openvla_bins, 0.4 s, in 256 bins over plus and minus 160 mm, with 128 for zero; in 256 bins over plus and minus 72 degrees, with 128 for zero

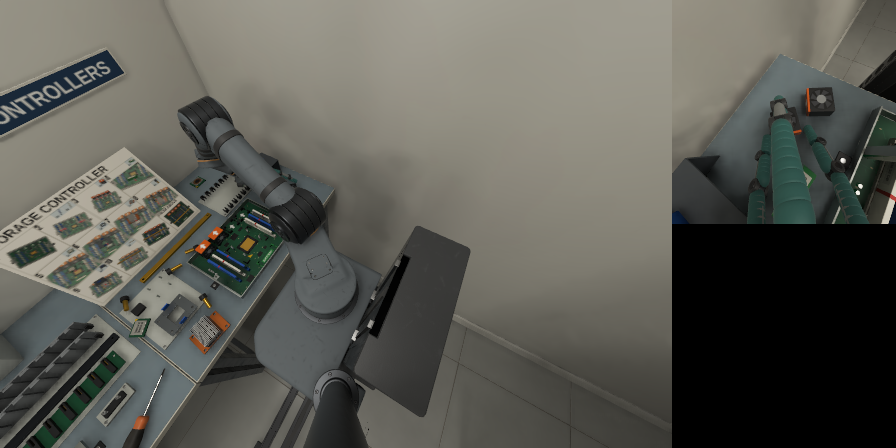R -198 -154 922, 68 20 71, 57 45 -68, 67. Base. Camera 752, 0 -51 -86

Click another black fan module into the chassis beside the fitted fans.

130 129 130 129 128 128 93 128 128 128
